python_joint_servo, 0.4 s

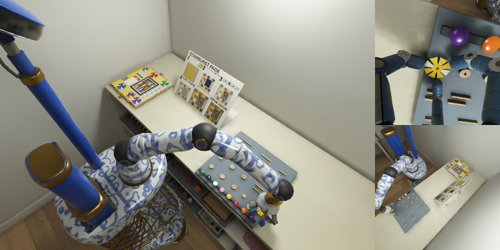R joints 47 57 -25 66 23 62 -147, 351 -514 29, -1 0 -100, 27 96 0, 42, tips 0 -29 132, 25 14 132, -25 14 133. Torso joints 489. Base. Camera -66 -482 983, 42 45 -79, 72 -69 0
arm.servo_j([0.825, 0.994, -0.434, 1.154, 0.404, 1.079, -2.570])
arm.gripper.move(0.042)
arm.move_thumb(0.000, -0.029, 0.132)
arm.move_index(0.025, 0.014, 0.132)
arm.move_middle(-0.025, 0.014, 0.133)
torso.move(0.489)
base.move(0.000, 0.000, 0.000)

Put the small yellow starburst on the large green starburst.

arm.gripper.move(0.030)
arm.move_thumb(0.000, -0.023, 0.132)
arm.move_index(0.018, 0.011, 0.132)
arm.move_middle(-0.020, 0.012, 0.133)
